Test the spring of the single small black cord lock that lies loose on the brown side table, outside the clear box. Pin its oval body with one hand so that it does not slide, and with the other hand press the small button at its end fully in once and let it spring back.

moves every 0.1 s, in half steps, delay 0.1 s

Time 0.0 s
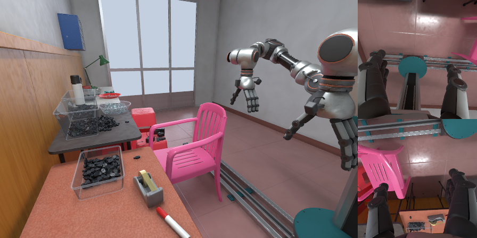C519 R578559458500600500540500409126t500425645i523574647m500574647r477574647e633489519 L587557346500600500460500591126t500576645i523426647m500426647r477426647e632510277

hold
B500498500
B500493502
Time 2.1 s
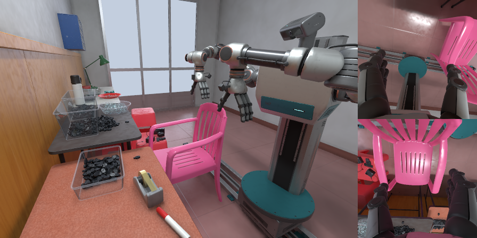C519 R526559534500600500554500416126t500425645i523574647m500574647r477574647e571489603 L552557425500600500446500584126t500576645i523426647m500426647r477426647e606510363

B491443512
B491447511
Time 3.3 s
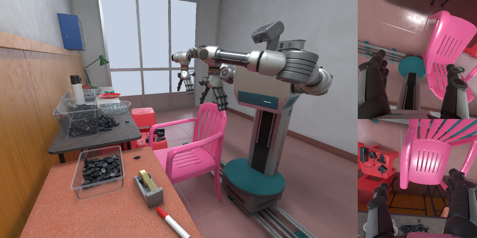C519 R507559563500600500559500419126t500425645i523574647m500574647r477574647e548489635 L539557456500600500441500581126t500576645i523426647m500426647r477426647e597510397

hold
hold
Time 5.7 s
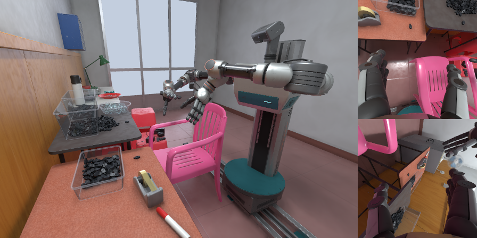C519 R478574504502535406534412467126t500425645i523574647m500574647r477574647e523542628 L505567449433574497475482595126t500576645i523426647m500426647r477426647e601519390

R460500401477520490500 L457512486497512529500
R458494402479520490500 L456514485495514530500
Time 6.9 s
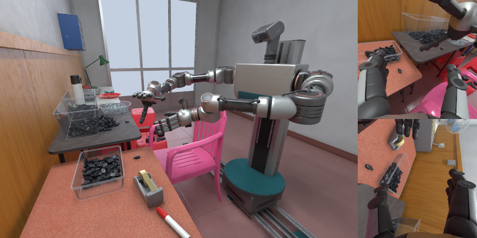C519 R448558442484533407503406466126t500425645i523574647m500574647r477574647e496535570 L476573438405519524523492597126t500576645i523426647m500426647r477426647e604544388

R453446434526500484500 L462504479498512522500
R463454445525500487500 L467502483500508513500
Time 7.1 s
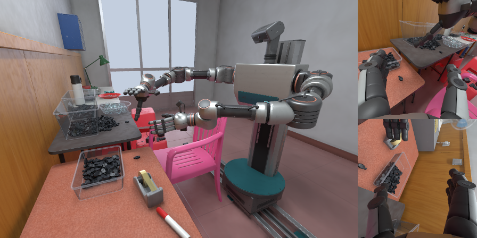C519 R442553435487542410497409458126t500425645i523574647m500574647r477574647e496525557 L472574436405511529529495596126t500576645i523426647m500426647r477426647e603547390

R477466465518500491500 L477500490501504506500
R487478480512500496500 L486500494499502503500
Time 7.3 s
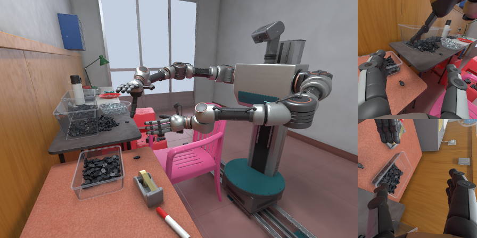C519 R439549430489549414494413451126t500425645i523574647m500574647r477574647e498521547 L469574435405508531531496595126t500576645i523426647m500426647r477426647e601547392

R494490492
hold
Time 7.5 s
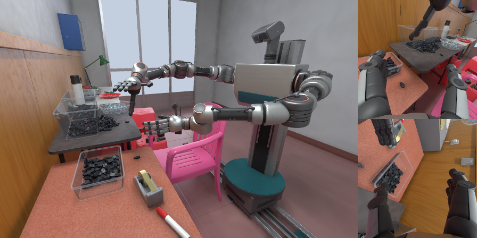C519 R439548429490551415494414449126t500425645i523574647m500574647r477574647e499519544 L468574434405508531531496595126t500576645i523426647m500426647r477426647e600546392

L499500498
hold
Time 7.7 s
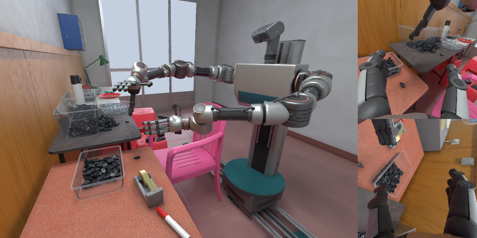C519 R439548429489551415494414449126t500425645i523574647m500574647r477574647e498519544 L468574434405508531531496595126t500576645i523426647m500426647r477426647e600546392

R500502500 L500500500
R500508500e501510497 L500508500e503510501
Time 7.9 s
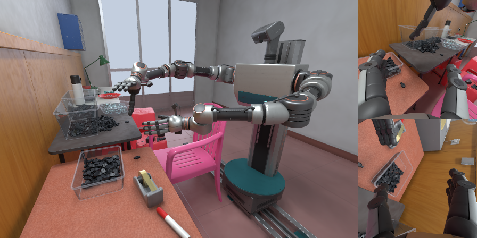C519 R439548429489551415494414449126t500425645i523574647m500574647r477574647e498519544 L468574434405508531531496595126t500576645i523426647m500426647r477426647e600546392

R500522500e501522497 L500522500e500526500
R499538498e501536497 L500536500e500540500
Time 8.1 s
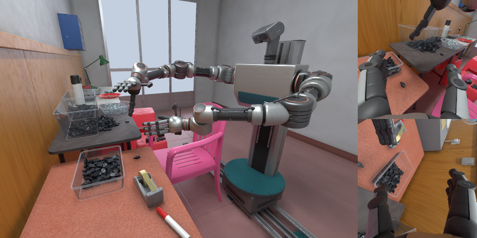C519 R439550429489551415494414449126t500425645i523574647m500574647r477574647e499522544 L468576434405508531531496595126t500576645i523426647m500426647r477426647e600549392

R497548499e500548500 L499548498e500548500
R498556501e498552501 L500554500e501554502
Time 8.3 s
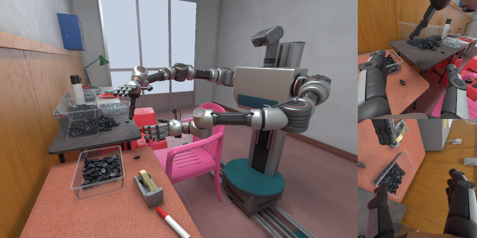C519 R438555429489551415494414449126t500425645i523574647m500574647r477574647e499527543 L468581434405508531531496595126t500576645i523426647m500426647r477426647e600554392

R501554502e498550501 L500554500e499554503
R500548500e500546500 L500548500e499548503
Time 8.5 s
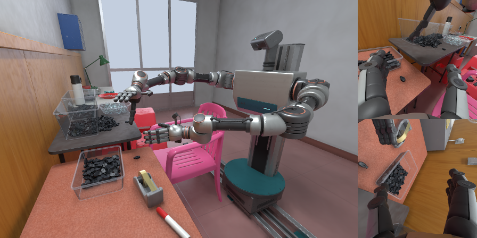C519 R438562429489551415494414449126t500425645i523574647m500574647r477574647e498533544 L468588434405508531531496595126t500576645i523426647m500426647r477426647e600560392

R500544500e499544498 L500544500e500544500
R502544499e500544500 L500544500e500546500
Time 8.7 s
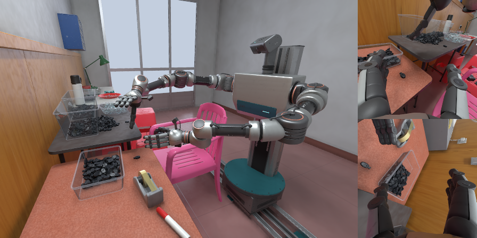C519 R438567429489551415494414449126t500425645i523574647m500574647r477574647e498538544 L468593434405508531531496595126t500576645i523426647m500426647r477426647e600565393

R500544500e500544500 L500544500e500546500
R500538500e501542497 L500538500e500540500
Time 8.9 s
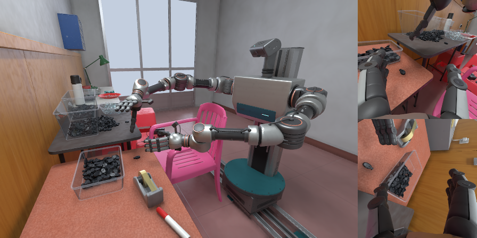C519 R438572429489551415494414449126t500425645i523574647m500574647r477574647e498543544 L468598434405508531531496595126t500576645i523426647m500426647r477426647e600570392

R500524500e501530497 L500524500e499528498
Re502512499 Le500510500
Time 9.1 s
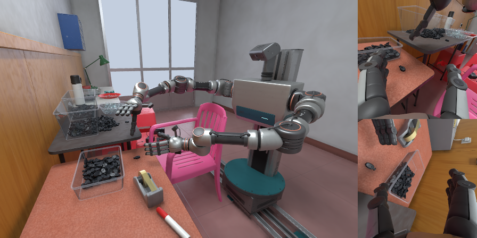C519 R438575429489551415494414449126t500425645i523574647m500574647r477574647e499546544 L468601434405508531531496595126t500576645i523426647m500426647r477426647e600574392

hold
hold
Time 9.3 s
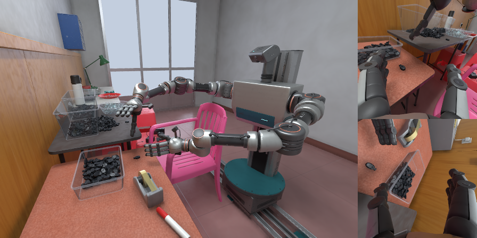C519 R438574429489551415494414449126t500425645i523574647m500574647r477574647e499546543 L468600434405508531531496595126t500576645i523426647m500426647r477426647e600573392

hold
hold
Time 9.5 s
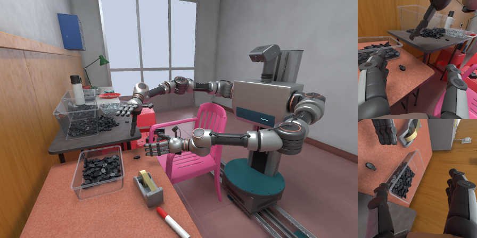C519 R438575429489551415494414449126t500425645i523574647m500574647r477574647e499546544 L468601434405508531531496595126t500576645i523426647m500426647r477426647e600573392

R499516485 L488504511
R499532467 L474506520
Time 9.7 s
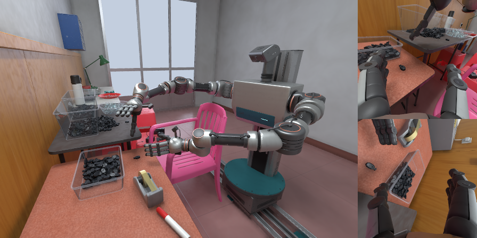C519 R438576428489551415494414449126t500425645i523574647m500574647r477574647e499548542 L467601435405508531531496595126t500576645i523426647m500426647r477426647e599573393

R496552457502500499500 L461512529
R496566457 L455514535501498502500e453504558
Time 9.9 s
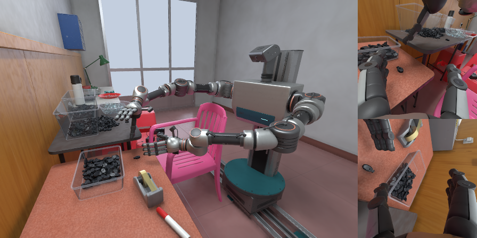C519 R438581423490552415494414449126t500425645i523574647m500574647r477574647e500552536 L463602438405508531531496595126t500576645i523426647m500426647r477426647e595574398

R497574463 L454520537e453504565
R498578474500500500500 L456522532e457504565
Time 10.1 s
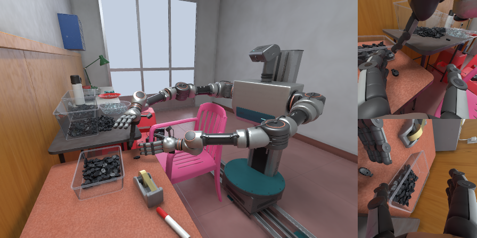C519 R438589419490552415494415448126t500425645i523574647m500574647r477574647e502558529 L457604442405507531530496595126t500576645i523426647m500426647r477426647e590574405

R499566485 L468524526e469508552
R499546494 L482524514e479506538
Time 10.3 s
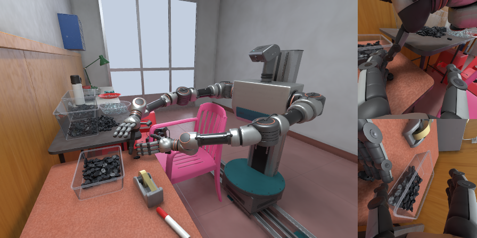C519 R437597417490552415494415448126t500425645i523574647m500574647r477574647e504564525 L454607445405507531531496595126t500576645i523426647m500426647r477426647e586574411

R499526498 L494522505
R499512498 L498518501503500501500
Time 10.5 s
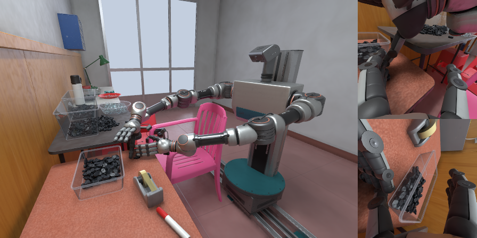C519 R437600417490552415494415448126t500425645i523574647m500574647r477574647e504566524 L453609446405507531530496595126t500576645i523426647m500426647r477426647e585575414

R499508498 L500520500508500498500
R496512497 L502526499511500494500
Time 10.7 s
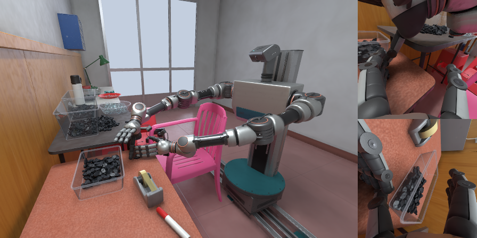C519 R437600417490552415494415448126t500425645i523574647m500574647r477574647e505567524 L453609446405506531531495595126t500576645i523426647m500426647r477426646e584576415

R495516498 L502538499513500491500
R494518497 L499548498517500489500
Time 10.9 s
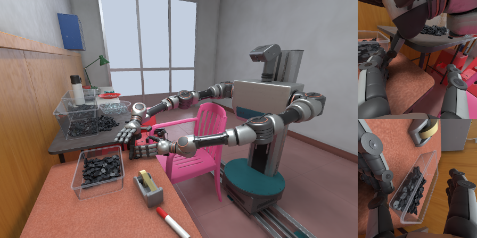C519 R438601417490552415494415448126t500426646i523574647m500574647r477574647e506568522 L453609446405505531531494595126t500576645i523426647m500426647r477425646e584576416

Rt500497499 L499550498
Lr500502501
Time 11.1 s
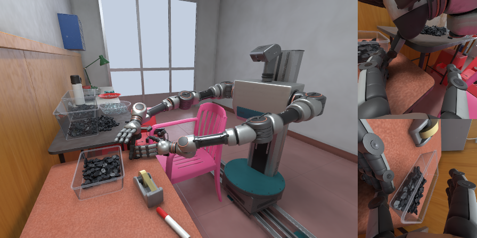C519 R438601417490552415494415448126t500426646i523574647m500574647r477574647e506569522 L453610446405505531531495595126t500576645i523426647m500426647r477425646e584576417

hold
Rt500496498
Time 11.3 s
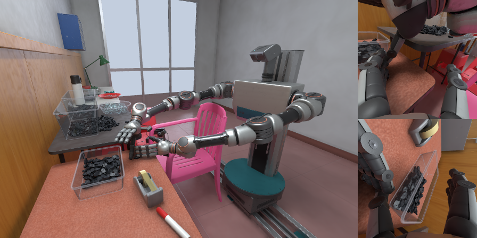C519 R438601417490552415494415448126t500427646i523574647m500574647r477574647e506569522 L453610446405505531530497595126t500576645i523426647m500426647r477426647e584577417

R493518495t500495498
R490522494 L501548497
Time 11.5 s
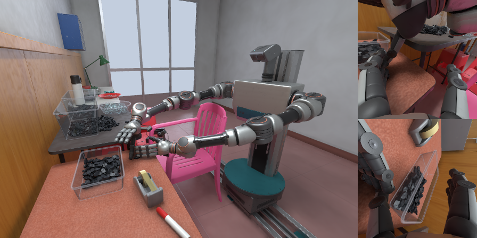C519 R438601417490552415494415448126t500427646i523574647m500574647r477574647e506569521 L453610446405505530530497595126t500576645i523426647m500426647r477426647e584577417

R490524494t500494497 L501548497524500485500
R494526497 L499548498
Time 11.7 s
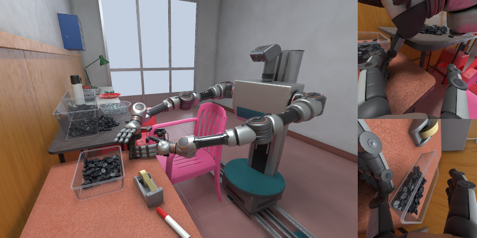C519 R437601417490552415494415448126t500427646i523574647m500574647r477574647e507570520 L453610446405505530530497595126t500576645i523426647m500426647r477426647e584577417

R497526499
R502524499t500492496
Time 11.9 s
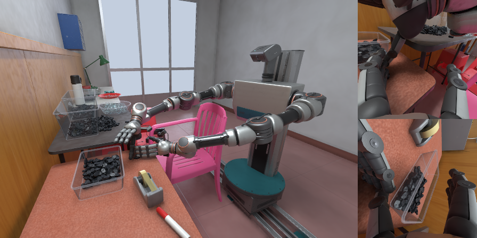C519 R438601418489552416494415448126t500429647i523574647m500574647r477574647e506569522 L453610446405505530530497595126t500576645i523426647m500426647r477426647e584577417

R509522500t500490496
R510522502t500488495
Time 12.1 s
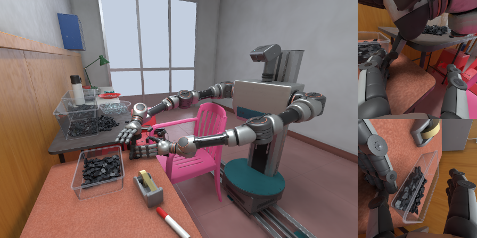C519 R439601418489552415495415448126t500430647i523574647m500574647r477574647e504567526 L453610446405505530530497595126t500576645i523426647m500426647r477426647e584577417

R507522501t500487495 L499550498
R504522500t500486494
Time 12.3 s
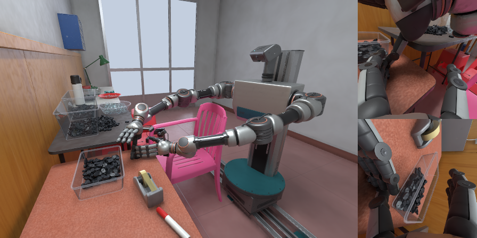C519 R440601419489552415496414448126t500430647i523574647m500574647r477574647e502566529 L453610446405505530530497595126t500576645i523426647m500426647r477427647e584577417

Rt500485493
Rt500484492 Lr500499500
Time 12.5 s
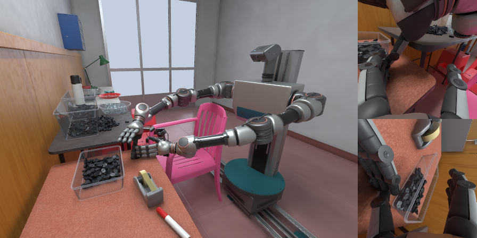C519 R440601419489551415496414449126t500430648i523574647m500574647r477574647e502566530 L453610446405505530530497595126t500576645i523426647m500426647r477427647e584577417

Rt500483491
Rt500482491
R495522496t500481490 Lr500499499
